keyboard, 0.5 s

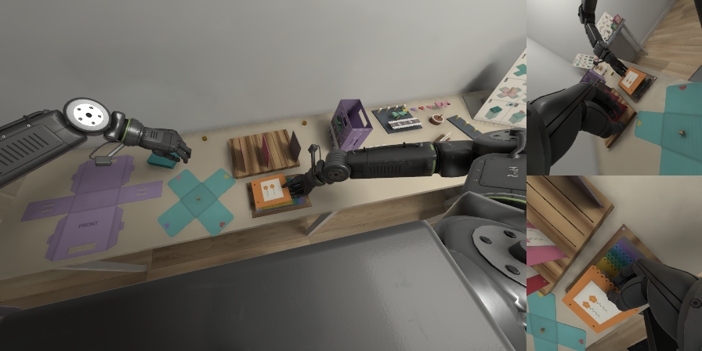R 74 561 275, -92 37 -12, 34 92 20, 0, tips 14 39 101, 18 48 104, 4 47 102, -10 55 102, -24 57 92. L -237 415 293, 12 98 13, -99 12 -4, 11, tips 12 -28 105, 20 -51 106, 5 -51 105, -8 -34 55, -18 -33 50. Base. Head -12 60. Camera 1420, 0 87 50, 100 0 0

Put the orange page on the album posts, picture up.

R> a1 f2 s1
